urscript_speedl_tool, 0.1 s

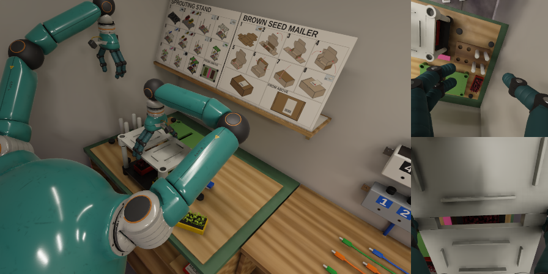R -138 580 755, 0 100 0, -69 0 -72, 126, tips 0 -90 136, 12 90 136, -12 90 136. L -344 374 961, -2 100 0, -84 -2 54, 67, tips 0 42 145, 12 -41 146, -12 -41 146. Base. Camera 768, 5 57 82, 100 -8 0

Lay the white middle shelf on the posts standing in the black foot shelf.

speedl(in_tool([-0.005, -0.001, 0.044, 0.00, 0.00, 0.00]), a=5) # right
rq_move(0) # right
set_thumb([0.000, 0.000, 0.000]) # right
set_index([0.000, 0.000, 0.000]) # right
set_middle([0.000, 0.000, 0.000]) # right
speedl(in_tool([0.000, 0.000, 0.000, 0.00, 0.00, 0.00]), a=5) # left
rq_move(120) # left
set_thumb([0.000, 0.000, 0.000]) # left
set_index([0.000, 0.000, 0.000]) # left
set_middle([0.000, 0.000, 0.000]) # left
set_base([0.000, 0.000, 0.00])
